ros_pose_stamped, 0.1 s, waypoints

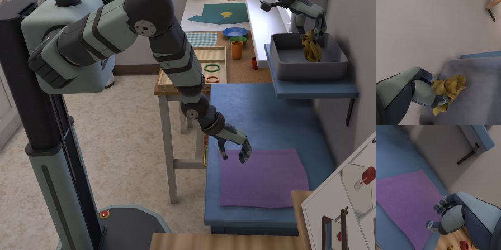R 480 -202 895, 1 0 -100, 100 5 1, 30, tips 12 18 104, 18 61 105, 3 61 106, -11 61 102. L 713 -1 1140, 19 -9 -98, -87 44 -21, 13, tips 12 -21 105, 21 -46 106, 3 -46 106, -11 -41 104. Base. Camera 408 -991 1537, -5 83 -56, 100 2 -6
right_pose: {position: {x: 0.4803, y: -0.2015, z: 0.8951}, orientation: {x: 0.688, y: 0.725, z: 0.001, w: 0.004}}
right_gripper: {position: 0.0300}
right_thumb: {thumb_x: 0.0123, thumb_y: 0.0182, thumb_z: 0.1045}
right_index: {index_x: 0.0178, index_y: 0.0606, index_z: 0.1055}
right_middle: {middle_x: 0.0029, middle_y: 0.0609, middle_z: 0.1057}
right_ring: {ring_x: -0.0107, ring_y: 0.0609, ring_z: 0.1020}
left_pose: {position: {x: 0.7130, y: -0.0008, z: 1.1403}, orientation: {x: -0.522, y: 0.846, z: -0.090, w: 0.058}}
left_gripper: {position: 0.0127}
left_thumb: {thumb_x: 0.0118, thumb_y: -0.0206, thumb_z: 0.1053}
left_index: {index_x: 0.0209, index_y: -0.0456, index_z: 0.1064}
left_middle: {middle_x: 0.0034, middle_y: -0.0461, middle_z: 0.1063}
left_ring: {ring_x: -0.0112, ring_y: -0.0409, ring_z: 0.1036}
base: {forward: 0.0000, left: 0.0000, turn_left: 0.000}

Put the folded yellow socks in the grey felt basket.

right_pose: {position: {x: 0.4802, y: -0.2008, z: 0.8953}, orientation: {x: 0.688, y: 0.725, z: 0.001, w: 0.004}}
right_gripper: {position: 0.0294}
right_thumb: {thumb_x: 0.0124, thumb_y: 0.0180, thumb_z: 0.1045}
right_middle: {middle_x: 0.0029, middle_y: 0.0609, middle_z: 0.1058}
right_ring: {ring_x: -0.0106, ring_y: 0.0603, ring_z: 0.1017}
left_pose: {position: {x: 0.7013, y: 0.0144, z: 1.0939}, orientation: {x: -0.526, y: 0.844, z: -0.088, w: 0.055}}
left_gripper: {position: 0.0006}
left_thumb: {thumb_x: 0.0144, thumb_y: -0.0451, thumb_z: 0.0981}
left_index: {index_x: 0.0169, index_y: -0.0318, index_z: 0.1007}
left_middle: {middle_x: 0.0040, middle_y: -0.0401, middle_z: 0.1028}
left_ring: {ring_x: -0.0099, ring_y: -0.0359, ring_z: 0.1012}
base: {forward: 0.0007, left: 0.0003, turn_left: 0.000}
